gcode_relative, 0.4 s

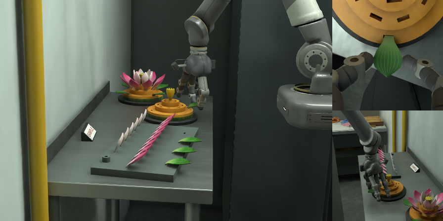R 425 -233 58, -1 -2 -100, 35 -94 2, 43, tips 0 -34 176, 30 110 168, 0 33 178, -30 111 167. Base. Camera 497 1747 527, 2 -97 -25, -100 -3 2

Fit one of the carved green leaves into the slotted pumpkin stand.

G91 G1 X-2.5 Y-0.9 Z5.6 A0.0 B0.0 C0.0 S53.3
M100 (thumb) 0.0 -7.8 0.3
M100 (middle) 0.0 6.5 0.3
